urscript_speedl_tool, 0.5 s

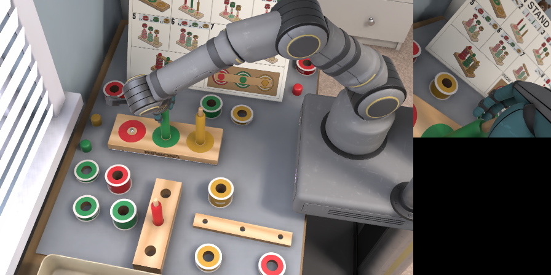R -82 955 720, 0 100 0, 36 0 93, 30, tips 12 18 104, 20 61 105, 5 61 105. Base. Camera 1848, 1 83 56, 100 -2 0

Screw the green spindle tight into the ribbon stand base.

speedl(in_tool([0.000, -0.001, 0.000, 0.01, -0.01, -2.00]), a=5)
rq_move(160)
set_thumb([0.000, 0.000, 0.000])
set_index([0.000, 0.000, 0.000])
set_middle([0.000, -0.002, 0.000])
set_base([0.000, 0.000, 0.000])
